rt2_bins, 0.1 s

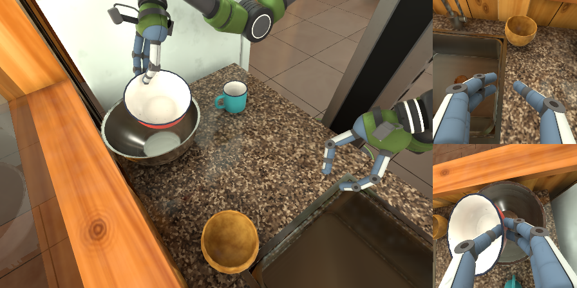R 819 -209 1057, 48 10 -87, -2 -99 -12, 0, tips 0 -9 144, 12 5 146, -12 5 146. L 618 219 963, 67 0 -74, 0 -100 0, 28, tips 0 23 145, 12 -22 146, -12 -22 146. Camera 936 261 1374, -33 -51 -80, -81 59 -4

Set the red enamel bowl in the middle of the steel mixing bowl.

0 131 126 125 128 128 127 255 128 128 128 128 128 128 128 128 128 128 128 128 128 128 128 199 128 128 128 128 128 128 128 128 128
